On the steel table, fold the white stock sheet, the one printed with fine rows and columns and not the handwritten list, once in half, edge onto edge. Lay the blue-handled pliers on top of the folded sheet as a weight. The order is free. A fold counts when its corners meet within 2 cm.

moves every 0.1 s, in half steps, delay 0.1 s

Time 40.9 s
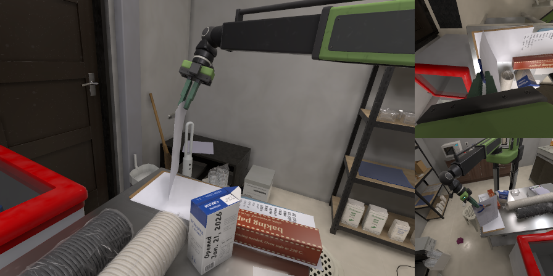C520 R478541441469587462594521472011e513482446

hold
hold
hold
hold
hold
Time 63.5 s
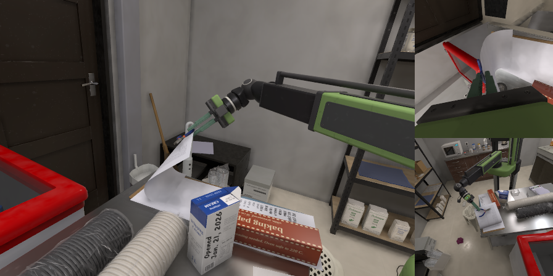C520 R485562439423559476564575481011e548522433

hold
hold
hold
hold
hold
hold
R500500500
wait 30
R500494500
R500482500e500484498
R500468500e500468498
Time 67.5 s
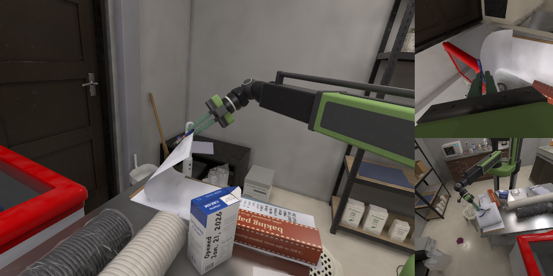C520 R485562439423560476564574481011e548522433

R500454500e502456500
R500440500e504450500
R500432500e506446500
R500434500e506446500
R500438500e502446500
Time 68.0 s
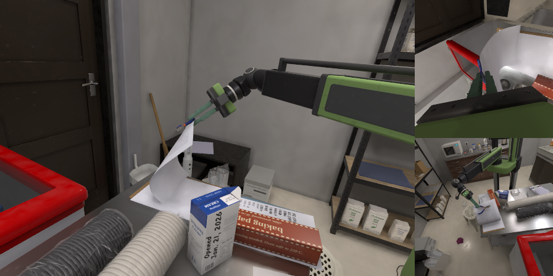C520 R485551439423559475563575481011e548513433

R500440500e502446500
R500440500e502446500
R500440500e502446500
R500440500e502446500
R500440500e502446500
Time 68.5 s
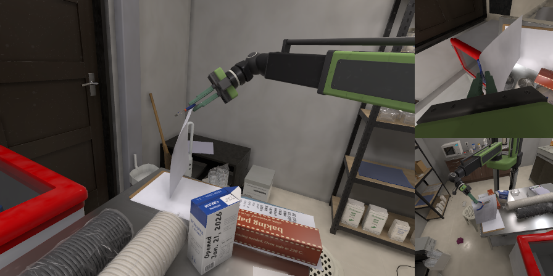C520 R485538439423558475563575481011e548500433

R500440500e502446500
R500440500e502446500
R500442500e500446498
R500450500e498446498
R500462500e496456498
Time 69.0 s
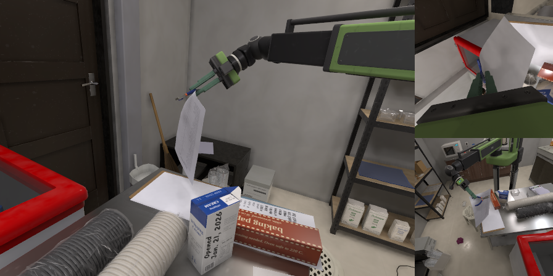C520 R485526439423559475563575481011e548488433

Re498474498
hold
hold
hold
hold
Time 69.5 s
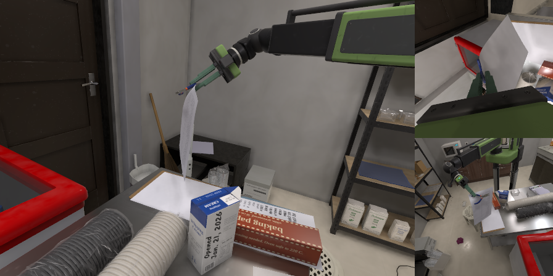C520 R485522439424560476564574481011e548482433

hold
R504518498496500488500
R510536496493500476500
R512548496489500466500
R514548496489500464500
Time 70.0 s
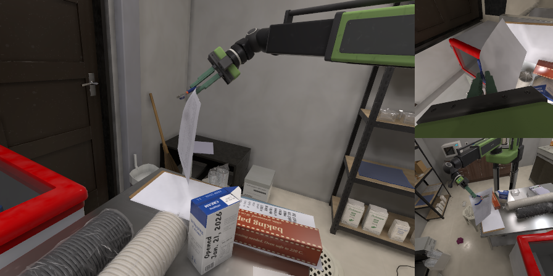C520 R486526439429565474570568479011e546482434

R514546496489500464500
R516542496489500464500
R516538496489500464500
R516534496489500464500
R514530496489500464500
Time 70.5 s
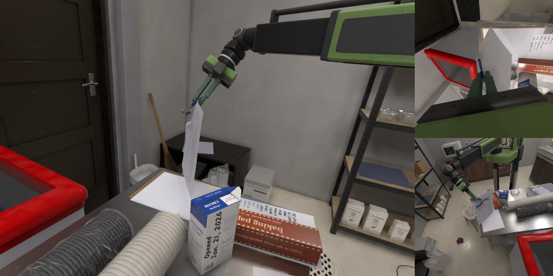C520 R490536438449580468586544474011e537482437

R514524496491500466500
R514518496491500470500
R510512496493500478500
R506508498496500486500
hold
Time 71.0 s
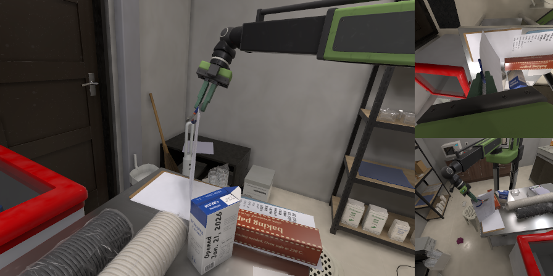C520 R492540437468587463593522472011e527482441

hold
hold
hold
hold
hold
